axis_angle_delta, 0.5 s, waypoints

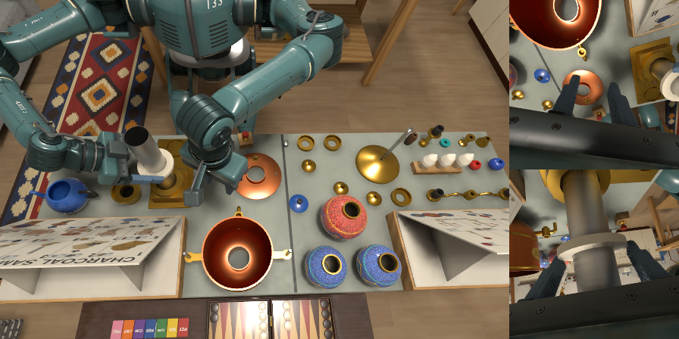R 469 -91 182, -21 75 -63, -96 -27 0, 86. L 558 76 256, 1 0 -100, -50 -87 -1, 40. Base. Camera 777 129 770, -43 4 -90, 3 100 2

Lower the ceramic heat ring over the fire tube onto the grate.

right position: 0.1 0.0 -8.4; rotation: -0.59 -0.45 -0.67 0.1; gripper: 7.6
base: 0.0 0.0 0.0
